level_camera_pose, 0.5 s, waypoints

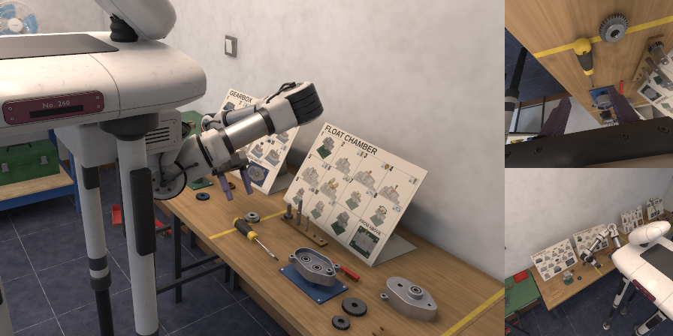R -3 630 1150, 38 76 -52, 81 0 59, 60. Base. Camera 753, 2 43 90, 100 -6 0
R499658538538576448581500559060 B500500500

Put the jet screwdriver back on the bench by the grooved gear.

done
